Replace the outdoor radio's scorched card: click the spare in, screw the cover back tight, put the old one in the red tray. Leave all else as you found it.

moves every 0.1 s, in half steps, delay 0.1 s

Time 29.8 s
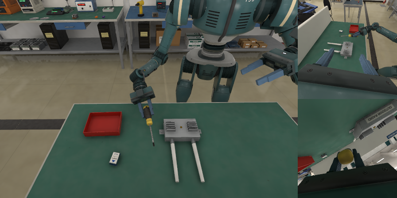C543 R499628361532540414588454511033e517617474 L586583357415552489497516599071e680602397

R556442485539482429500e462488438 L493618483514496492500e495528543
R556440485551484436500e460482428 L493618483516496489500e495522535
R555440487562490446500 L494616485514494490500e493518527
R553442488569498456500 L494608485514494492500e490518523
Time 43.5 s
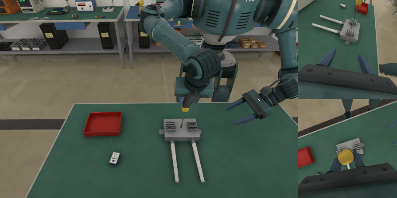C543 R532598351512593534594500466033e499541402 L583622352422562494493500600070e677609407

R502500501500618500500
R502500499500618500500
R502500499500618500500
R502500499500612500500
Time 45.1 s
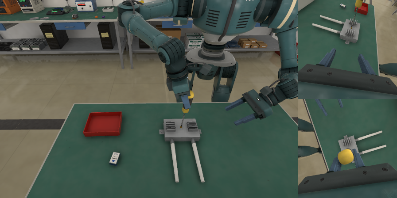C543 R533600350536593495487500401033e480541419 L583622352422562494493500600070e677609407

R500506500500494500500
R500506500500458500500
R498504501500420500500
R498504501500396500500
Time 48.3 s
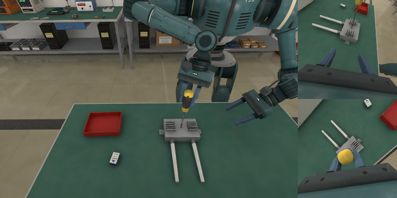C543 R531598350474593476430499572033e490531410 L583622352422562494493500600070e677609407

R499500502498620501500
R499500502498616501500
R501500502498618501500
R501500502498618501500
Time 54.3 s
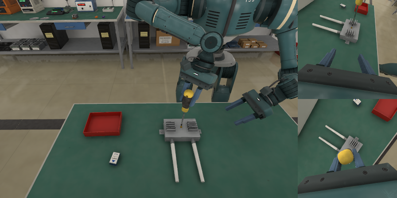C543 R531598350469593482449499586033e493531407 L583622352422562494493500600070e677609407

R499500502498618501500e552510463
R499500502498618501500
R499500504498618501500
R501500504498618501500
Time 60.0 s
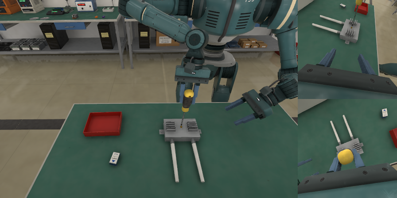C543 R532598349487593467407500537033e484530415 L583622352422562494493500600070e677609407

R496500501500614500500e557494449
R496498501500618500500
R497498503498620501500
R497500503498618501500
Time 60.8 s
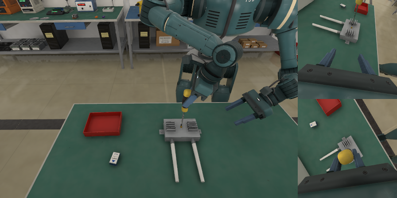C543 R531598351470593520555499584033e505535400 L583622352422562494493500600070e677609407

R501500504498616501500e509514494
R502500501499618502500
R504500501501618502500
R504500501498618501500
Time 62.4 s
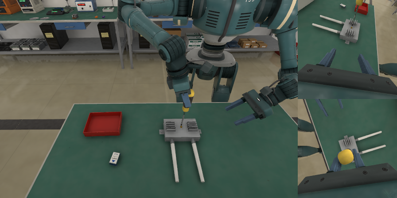C543 R533598350536593495487500401033e480536419 L583622352422562494493500600070e677609407

R501502502
R502506501
R502510499
R502510499
R500510500
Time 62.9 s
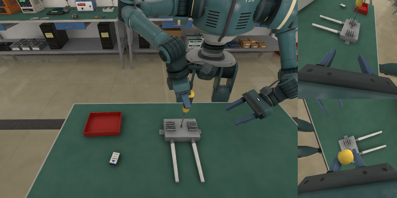C543 R533599350536593495487500401033e480536419 L583622352422562494493500600070e677609407

R500508500500492500500
R499506502500458500500
R499506502500420500500
R499506502500394500500
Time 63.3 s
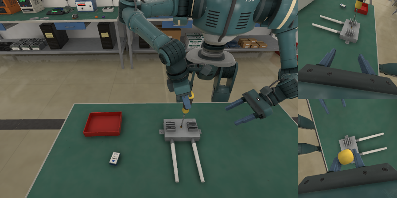C543 R533600351536593503508500400033e484539415 L583622352422562494493500600070e677609407

R497506503500384500500
R497504503500382500500
R494504502500380500500
R494504502498380501500
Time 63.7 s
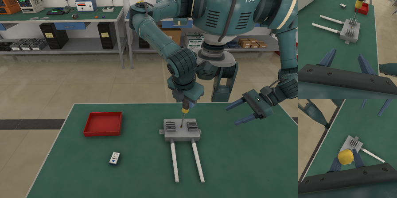C543 R533600351522593530581500441033e497540404 L583622352422562494493500600070e677609407

R494504500498380501500
R493504498500380500500
R493504498500380500500e527480486
R493504498500378500500
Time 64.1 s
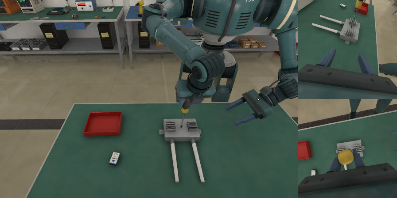C543 R532600352491593535597499526033e506538399 L583622352422562494493500600070e677609407

R495504495500380500500
R495504495500380500500
R495504495500380500500
R496504495500382500500
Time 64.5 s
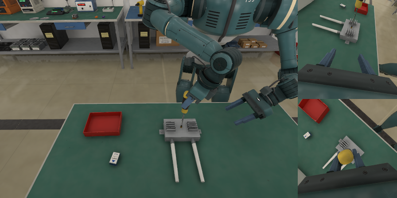C543 R531600351467593515540499592033e503534401 L583622352422562494493500600070e677609407

R498504494500382500500
R498504494500380500500
R500504494500380500500
R501504496500380500500
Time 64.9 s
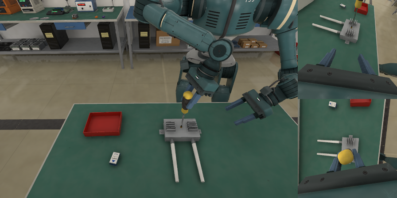C543 R531600350468593484454500589033e493531408 L583622352422562494493500600070e677609407

R503504497500382500500e445496548
R504504499500388500500
R504504499500400500500
R502504499500442500500
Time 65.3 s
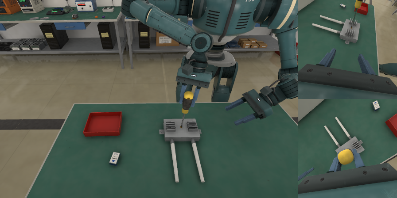C543 R532600350492593465403500523033e482531418 L583622352422562494493500600070e677609407

R502504499500478500500
hold
R500504500
R500504500500502500500
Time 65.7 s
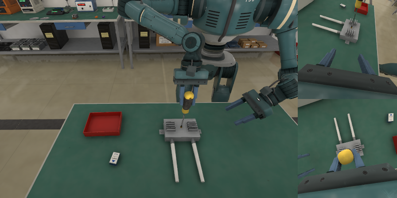C543 R532600349498593464400500506033e481531419 L583622352422562494493500600070e677609407

R498504501500504500500
R499504502500506500500 L498500499
R499500502500506500500 L485502498
R501496502 L466504499501502498500
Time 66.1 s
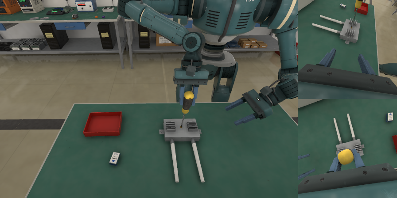C543 R532600350497593464400500508033e481531419 L583622351422562494493500600070e676609406

R500488500 L441504497500504494500
R500480500 L420506497500506492500
R498476501 L406506497500506492500
R494472500 L403506495500506492500e410498464
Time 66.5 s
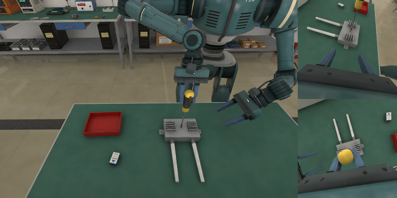C543 R532597350496593464400500509033e481530419 L568623351425566497497500600070e662609398

R473470499500506500500 L405506495500504492500
R446470500500514500500 L412506497500504492500
R415478500500520500500e472492541 L435504497500504494500
R394486500500524500500e471494545 L458502499
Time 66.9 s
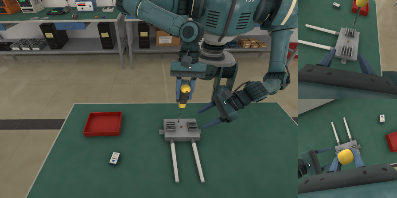C543 R524591350494593465401500516033e477528425 L548625350429570501501500600070e645607392

R384490498500528500500 L479502499499502498500
R384492498500528500500
R382494499501526502500
R390494501501524502500
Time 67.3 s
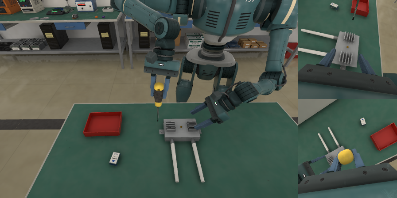C543 R498589350487593467407500536033e471529435 L544625350430571501502500600070e643606391

R415496500500520500500
R444496501500514500500
R475498500
R494498500
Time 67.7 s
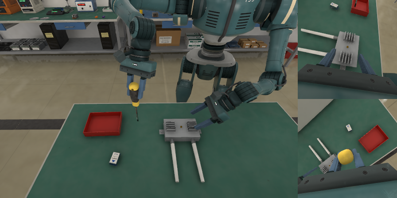C543 R482588350483594469412500547033e469530438 L544625350430571501502500600070e643606391

hold
hold
L498508501
L494516502
L490526501
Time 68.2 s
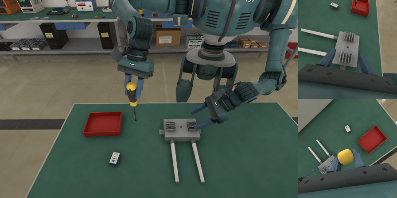C543 R482588350483594469412500547033e469530438 L544626350430571501502500600070e642606392

L488534501
L490536501
L492528500
L496518501
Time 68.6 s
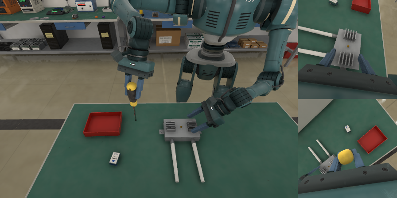C543 R482588350483594469412500547033e469530438 L542633350430571501502500600070e641607393

L498512501
hold
hold
L500500500501500502460
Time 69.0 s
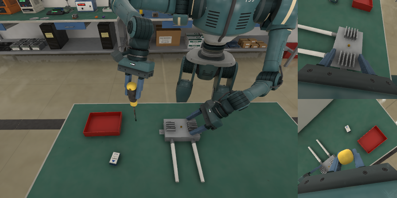C543 R482588350483594469412500547033e469530438 L541635350430571501502500600070e641607393

L500500500501500502460
L502500499500500500460
L502500499498500501460
L500500500498500501460
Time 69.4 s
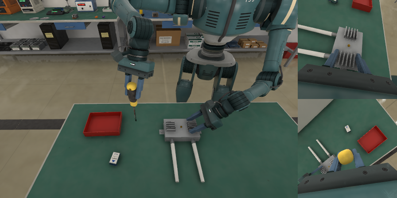C543 R482588350483594469412500547033e469530438 L541635350429571502502500600046e641607394

L500500500500500500490
L500500500500500500490
L500500500500500500490
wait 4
L500498500
L500494500
L500490500
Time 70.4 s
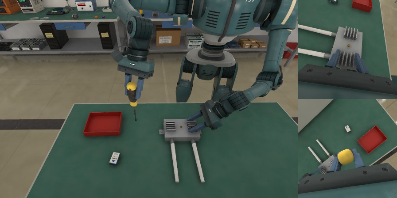C543 R482588350483594469412500547033e469530438 L542635350429571501502500600045e641607393

L500486500
L500484500
L500486500
L500490500
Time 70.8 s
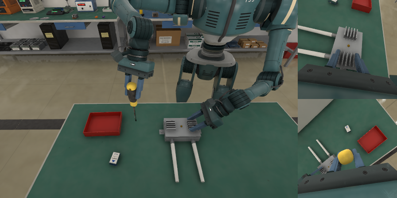C543 R482588350483594469412500547033e469530438 L542633350429571501502500600045e641607393

L500490500
hold
hold
hold
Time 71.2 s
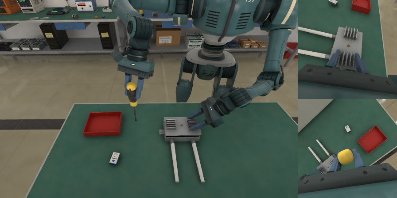C543 R482588350483594469412500547033e469530438 L542632350429571502502500600045e641607392

L503494510e501506512
L507490525
L511490547
L515494562
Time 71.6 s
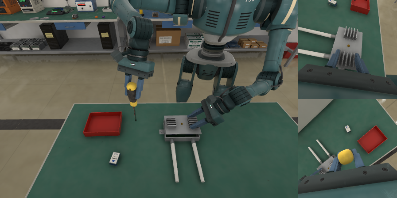C543 R482588350483594469412500547033e469530438 L542630354429571501502500600045e643609396

L516496574
L517498578
L517506576
L514516569e523522548
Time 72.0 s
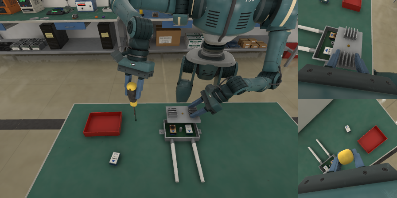C543 R482588350483594469412500547033e469530438 L546630370429571501502500600045e650613404

L511530555
L509540539
L506540521
L502532508
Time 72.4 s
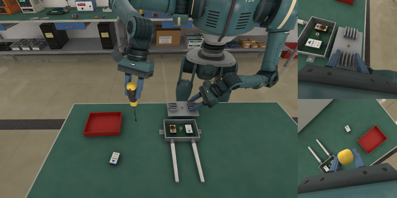C543 R482588350483594469412500547033e469530438 L548638381429571501502500600045e654616412

L501520502
L500510500500500500525
L500504500
hold
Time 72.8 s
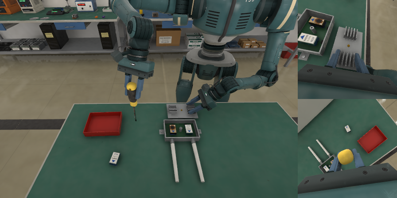C543 R482588350483594469412500547033e469530438 L548642381430571502502500600045e654617413

hold
hold
hold
hold
hold
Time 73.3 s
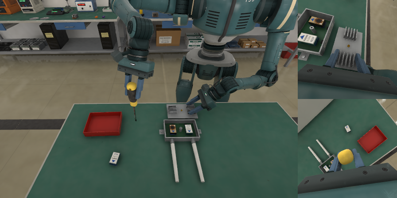C543 R482588350483594469412500547033e469530438 L548641381429571502502500600055e654617413

hold
hold
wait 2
L500490500
L496476495500500500490
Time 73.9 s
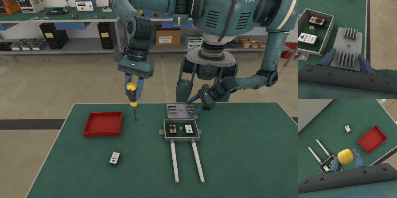C543 R482588350483594469412500547033e469530438 L548641381429571502502500600070e654617412

L481466476
L465462454499500498500
L448474431
L435484414499500498500e420468443
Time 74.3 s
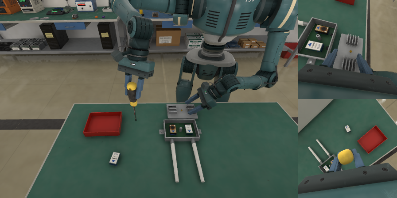C543 R482588350483593469412500547033e469530438 L543634374430571501502500600060e645613404

L430494409499500496500e414460444
L433496413e417452448
L448496429499500498500
L467498453
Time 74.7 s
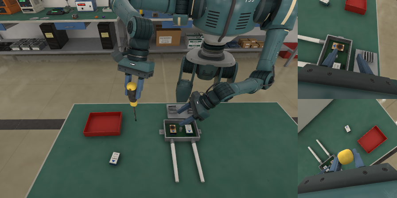C543 R482588350483593469412500547033e469530438 L528633355432573502502500600060e628604393

L483500476
hold
hold
hold
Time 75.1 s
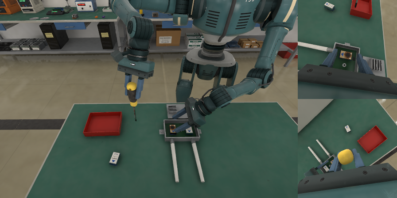C543 R482588350483594469412500547033e469530438 L525632351432573502502500600060e625601391

L498508499
L494514500
L487522499499500498500
L487528499
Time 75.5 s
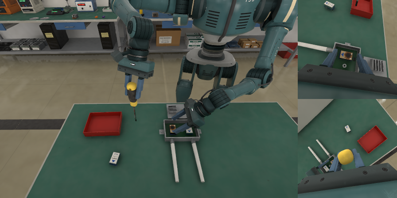C543 R482588350483594469412500547033e469530438 L524635351432573501502500600060e624601391

L492526500
L496522499500498500500
L498516501
L498510501
